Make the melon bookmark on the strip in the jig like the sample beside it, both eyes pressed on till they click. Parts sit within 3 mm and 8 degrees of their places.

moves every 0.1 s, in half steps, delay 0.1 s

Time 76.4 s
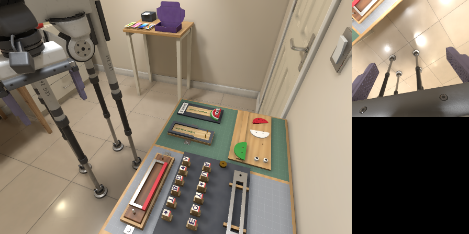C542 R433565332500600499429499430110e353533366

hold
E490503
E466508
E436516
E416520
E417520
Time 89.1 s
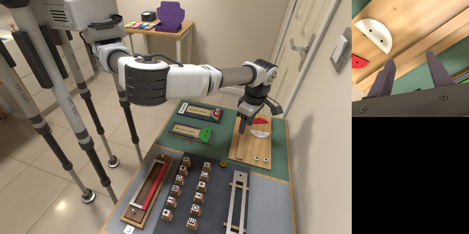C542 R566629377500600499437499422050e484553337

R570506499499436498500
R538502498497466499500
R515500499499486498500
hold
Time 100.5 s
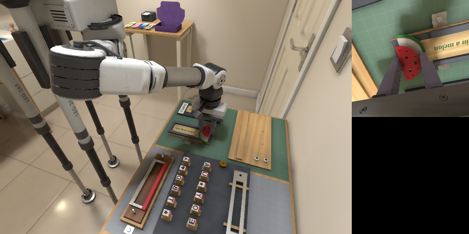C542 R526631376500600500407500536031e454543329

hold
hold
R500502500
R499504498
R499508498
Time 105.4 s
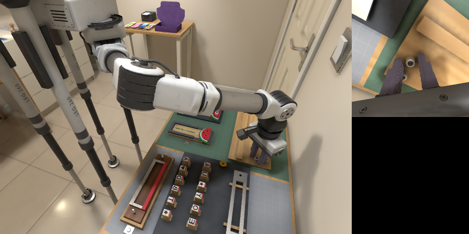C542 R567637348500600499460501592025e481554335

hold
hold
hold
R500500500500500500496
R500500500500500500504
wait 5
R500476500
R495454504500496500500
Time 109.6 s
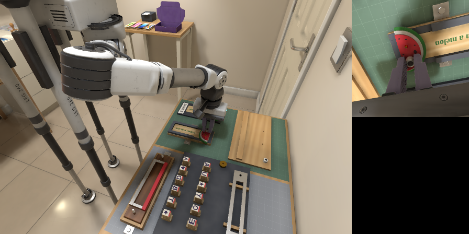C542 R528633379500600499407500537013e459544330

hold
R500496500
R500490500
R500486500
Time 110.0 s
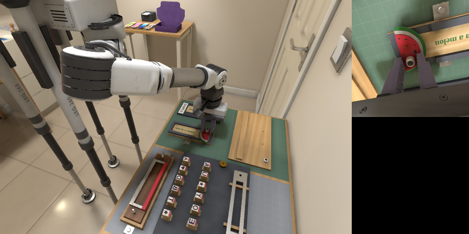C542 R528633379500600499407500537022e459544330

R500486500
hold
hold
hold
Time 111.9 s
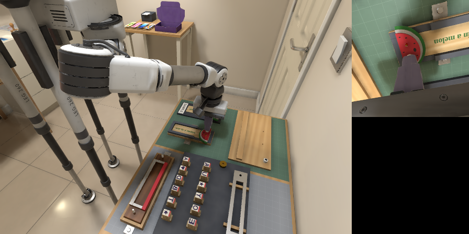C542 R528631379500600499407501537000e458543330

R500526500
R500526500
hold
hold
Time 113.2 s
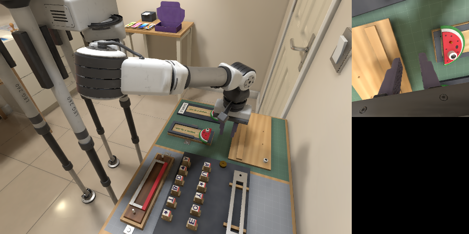C542 R546626366500600500407500537028e466545331

R589510436
R587510437
R582508441
R568508453
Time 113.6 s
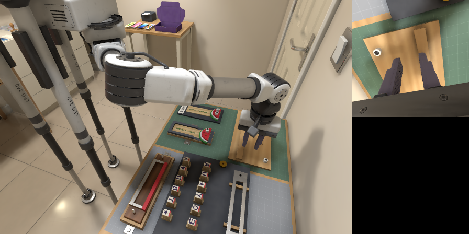C542 R563628354499600500407499537028e477551334

R549506466
R527504481
hold
hold
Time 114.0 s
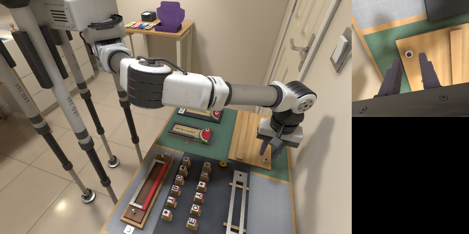C542 R574629346500600500407500537028e485555337

hold
R500514500499500498497
R501528502
R499534503
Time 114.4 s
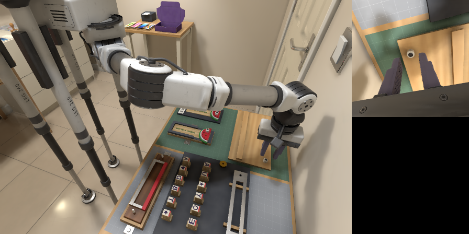C542 R574630346500600500407500537028e485555337

R501528502497498499500
R500522500
R501520502
hold
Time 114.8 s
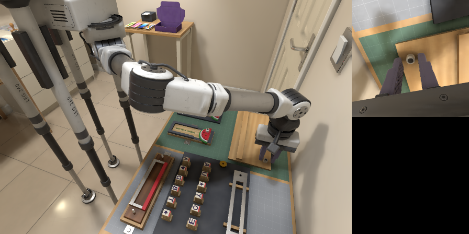C542 R574636346501600499407502536025e485558337

R500506500
hold
R500500500500500500484
R500500500
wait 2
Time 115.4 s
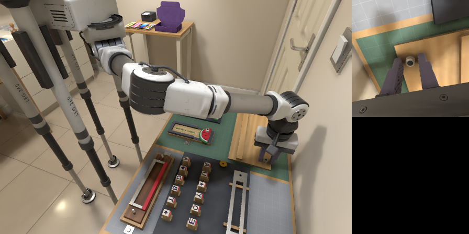C542 R574637346501600499407502536025e486559337

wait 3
R500500500500500500495
hold
hold
R500474500
R493450503
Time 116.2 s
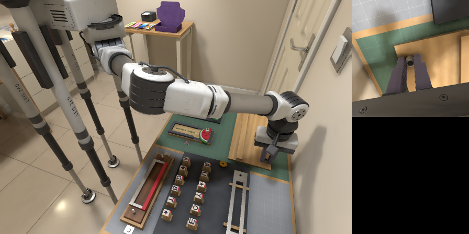C542 R574637346501600499407502536014e486559337

R466442517
R434458536503502501500
R410478551
R400494558
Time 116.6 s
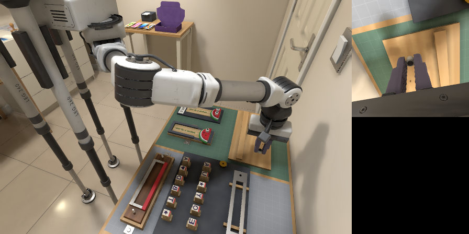C542 R565628351501600499407502537014e479552335

R395502562
R393504560
R393502560
R396502559
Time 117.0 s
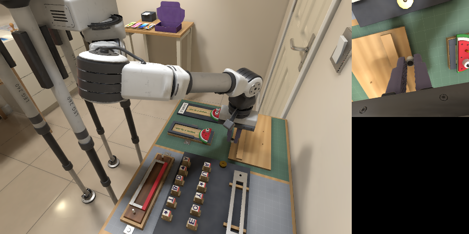C542 R545628363501600499407502537014e465546331

R409504554
R427506543503500503500
R454508526
R479510512
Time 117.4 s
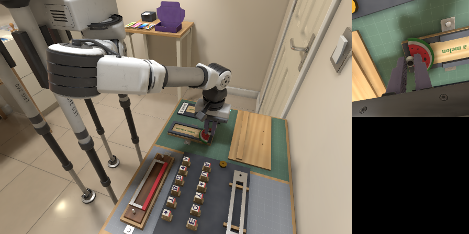C542 R528629372500600500407500537014e454542329

R493510505
hold
hold
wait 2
R500502500
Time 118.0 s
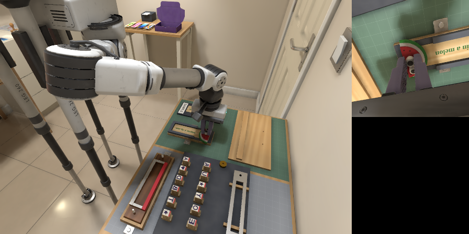C542 R526630373500600500407500537014e453542329

R500506500
R500510500
R500510500
R500510500
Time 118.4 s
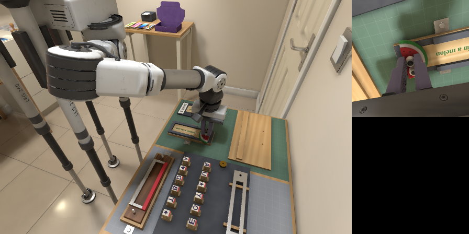C542 R526632373500600500407500537014e453543329

R500508500
R502506499
hold
hold
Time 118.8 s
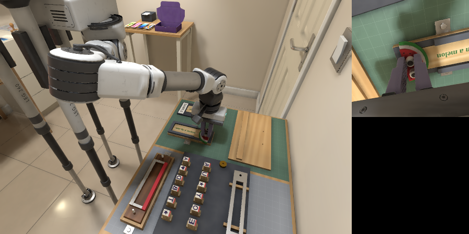C542 R526633373500600500407500537014e454544329

hold
R500500500500500500510
R500500500500500500509
hold
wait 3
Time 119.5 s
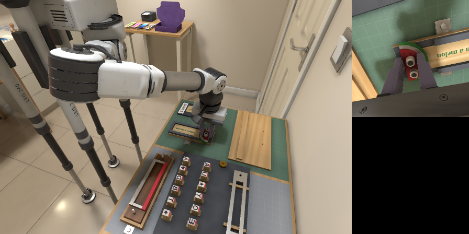C542 R526633373500600500407500537023e454544329

R500498500
R500492500
R500488500
R499486498
R497490499
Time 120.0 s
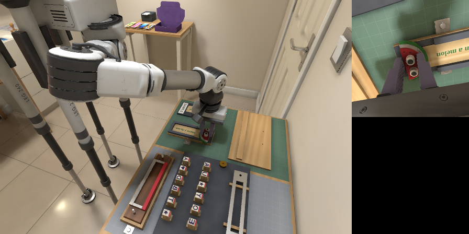C542 R526632373500600500407500537023e453543329

R498494501
hold
hold
R500500500500500500478
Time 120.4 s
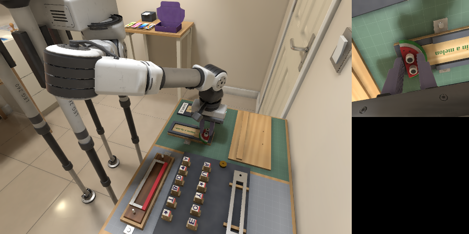C542 R526630373500600500407500537023e453542329

hold
hold
hold
hold
hold
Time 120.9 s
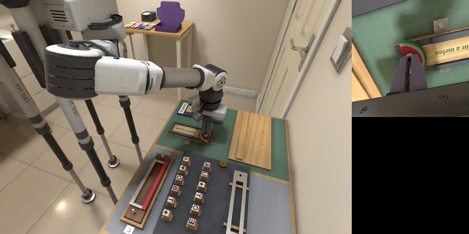C542 R526630373500600500407500537000e453542329

R500504500
R500508500
R500512500
R500514500
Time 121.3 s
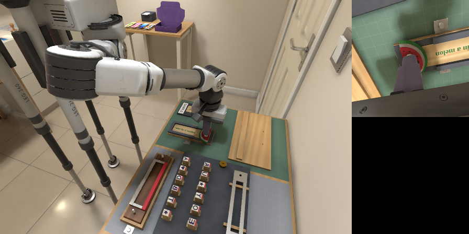C542 R526631373500600500407500537000e453543329

R500520500
R500524500500500500500
R500526500
R500526500
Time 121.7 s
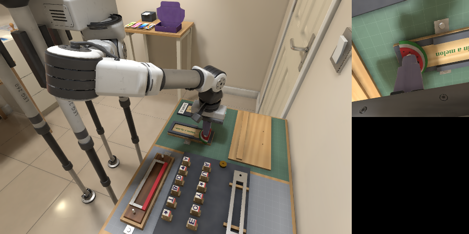C542 R526631373500600499407501536000e453543329

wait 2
R500506500
R500482500
R502448499
R500416500500500500540e474488499
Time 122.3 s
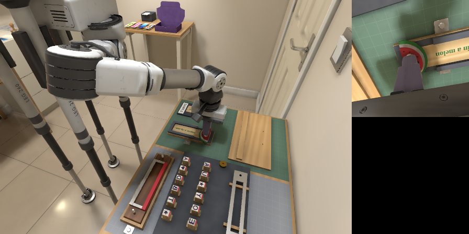C542 R526631373500600500407500537000e453542329

R499404498500500500540e472488500
R501408497500500500540e477484502
R502426499500500500540e488490502
R500448500500500500540e494512496
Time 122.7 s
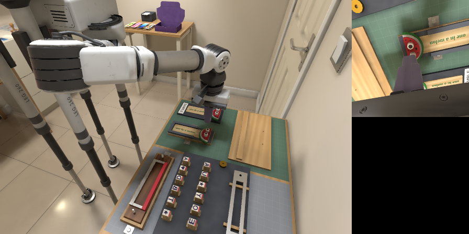C542 R526613373500600500407500537000e448539330

R500474500500500500540e498518494
R500490500500500500534e501510497
hold
R500500500
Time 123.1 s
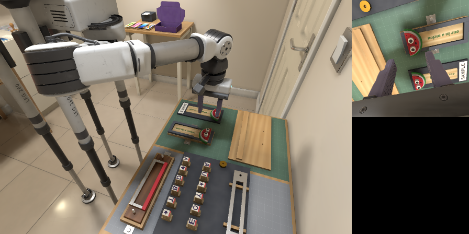C542 R526606373500600500407501537055e447540329

hold
hold
hold
hold
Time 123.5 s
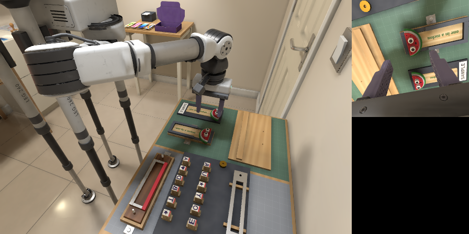C542 R526606373500600500407500537061e447540329

hold
hold
hold
hold
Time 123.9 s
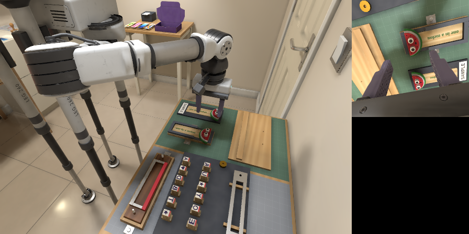C542 R526606373500600500407500537061e447540329

done
